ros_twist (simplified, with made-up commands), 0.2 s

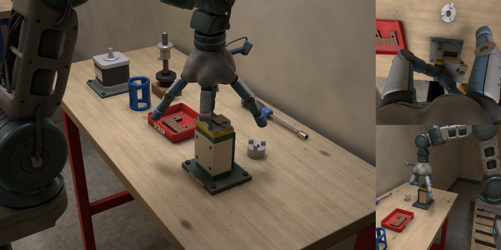R 599 52 940, 0 0 -100, -63 -78 0, 2, tips 0 -10 127, 108 0 150, 0 11 127, -109 0 150. Camera 147 -634 1396, 44 75 -50, 86 -51 -1

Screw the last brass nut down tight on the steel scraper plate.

twist: {linear: {x: 0.000, y: 0.000, z: 0.000}, angular: {x: 0.00, y: 0.00, z: 1.63}}
gripper: {position: 0.009}
thumb: {thumb_x: 0.000, thumb_y: -0.020, thumb_z: 0.003}
index: {index_x: 0.005, index_y: 0.000, index_z: -0.002}
middle: {middle_x: 0.000, middle_y: 0.023, middle_z: 0.003}
ring: {ring_x: 0.000, ring_y: 0.000, ring_z: 0.000}
